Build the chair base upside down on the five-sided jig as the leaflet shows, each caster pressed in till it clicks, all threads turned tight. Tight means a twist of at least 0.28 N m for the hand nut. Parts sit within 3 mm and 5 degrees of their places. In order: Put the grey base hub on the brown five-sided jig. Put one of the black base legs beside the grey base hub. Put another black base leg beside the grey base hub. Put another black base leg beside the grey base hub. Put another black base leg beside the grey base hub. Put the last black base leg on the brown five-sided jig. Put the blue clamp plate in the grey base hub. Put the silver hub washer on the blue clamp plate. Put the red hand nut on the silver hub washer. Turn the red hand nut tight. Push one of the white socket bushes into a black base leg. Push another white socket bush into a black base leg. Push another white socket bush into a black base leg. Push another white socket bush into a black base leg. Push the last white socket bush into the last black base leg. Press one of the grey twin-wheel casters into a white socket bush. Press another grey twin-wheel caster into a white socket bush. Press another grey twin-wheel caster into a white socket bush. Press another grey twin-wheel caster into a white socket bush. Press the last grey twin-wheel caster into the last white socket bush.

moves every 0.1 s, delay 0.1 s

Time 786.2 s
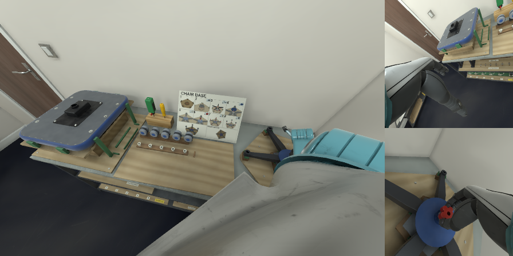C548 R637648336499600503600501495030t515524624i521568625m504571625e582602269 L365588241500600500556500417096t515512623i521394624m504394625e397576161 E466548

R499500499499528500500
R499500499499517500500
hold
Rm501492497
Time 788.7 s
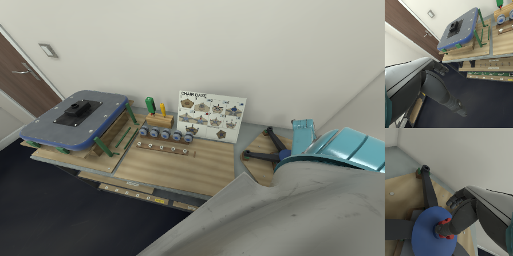C548 R647647337500600500593500464060t517506624i521582626m504581625e584598283 L365588241500600500556500417096t515512623i521394624m504394625e397576161 E466548

R511500480500491500500t497510500
R499501478500491500500t494508500
R489501481500491500500t491503500
R481502490500491500500t492498500
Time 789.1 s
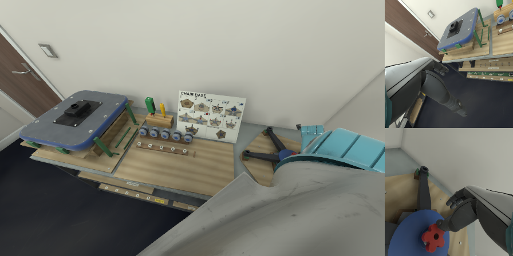C548 R650647330500600500597500476047t519519624i521582626m504581625e586598276 L364588241500600500556500417096t515512623i521394624m504394625e396576161 E466548

R477502499500491500500t494495500
R479502510499491500500t497493500
R484502518500492500500t499492500e500500503
R494501524500492500500t502492500
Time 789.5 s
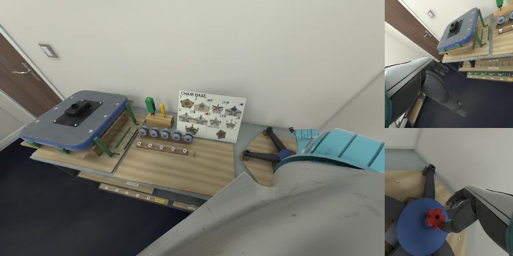C548 R642647331500600499599500488049t509517624i521582626m504581625e583601269 L365588241500600500556500417096t515512623i521394624m504394625e397576161 E466548

R504500525500492500500t504494501
R513499521500492500500t506497501
R519499514501492500500t508502501
R523500503501492500500t507506500
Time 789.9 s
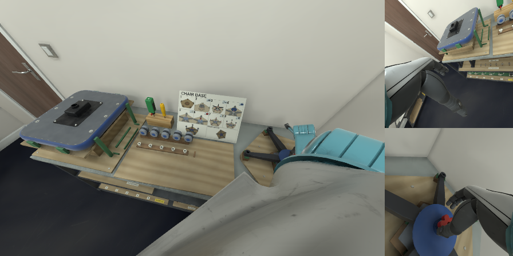C548 R644647340500600499600500500062t512504624i521582626m504581625e586599273 L365588241500600500556500417096t515512623i521394624m504394625e397576161 E466548

R522500493500492500500t504509500
R515500484500492500500t499511500
R506500478500491500500t494510500
R495501477499491500500t491505500
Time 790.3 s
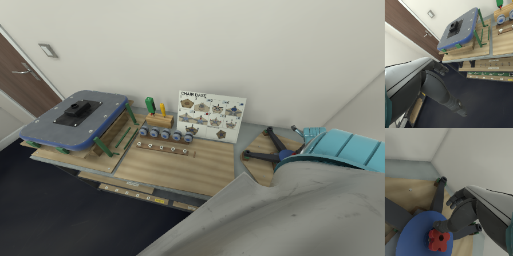C548 R651647338500600500599500512052t525515624i521582626m504581625e590597271 L364588241500600500556500417096t515512623i521394624m504394625e397576160 E466548

R485502482499491500500t489499500
R478503492500491500500t491492500
R476503503500491500500t494489500
R480502514500492500500t498488501
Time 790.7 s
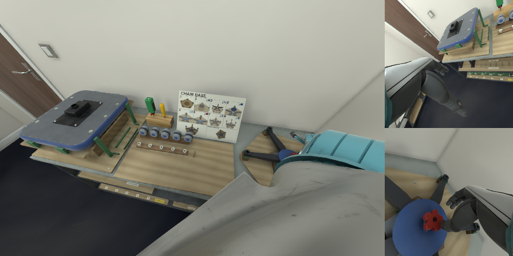C548 R645647332500600500597500524046t511520623i521582626m504581625e588598261 L365588241500600500556500417096t515512623i521394624m504394625e397576161 E466548

R487501522500492500500t502490501
R498500525500492500500t505494501
R507500523500492500500t507497500
R515500517501492500500t507502500
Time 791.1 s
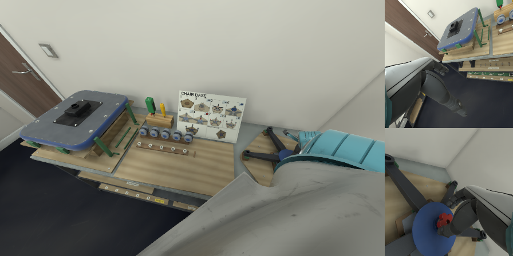C548 R641648341500600499593500536061t509505624i521582626m504581625e588598264 L365588241500600500556500417096t515512623i521394624m504394625e397576161 E466548

R521499509500492500500t506506500
R522499497500492500500t503510501
R519500487500491499500t498512500
R510501479500491499500t494510500
